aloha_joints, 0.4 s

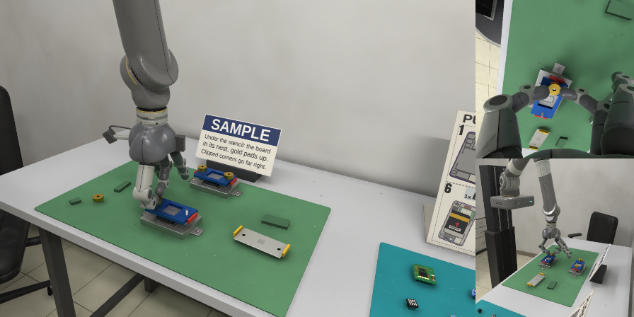R joints 18 49 6 120 -24 14 -23, 484 -96 874, 0 0 -100, 90 43 0, 17, tips 0 -21 158, 30 109 169, 0 19 160, -30 115 165. Torso joints 915. Camera 59 -571 1254, 77 49 -41, 56 -83 6
[0.317, 0.852, 0.102, 2.090, -0.424, 0.246, -0.405, 0.11, 0.000, -0.021, 0.158, 0.030, 0.109, 0.169, 0.000, 0.019, 0.160, -0.030, 0.115, 0.165, 0.915]

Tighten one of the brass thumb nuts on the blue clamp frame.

[0.277, 0.852, 0.059, 2.089, -0.282, 0.234, -0.218, 0.01, 0.000, -0.011, 0.152, 0.030, 0.106, 0.171, 0.000, 0.002, 0.152, -0.030, 0.109, 0.169, 0.915]
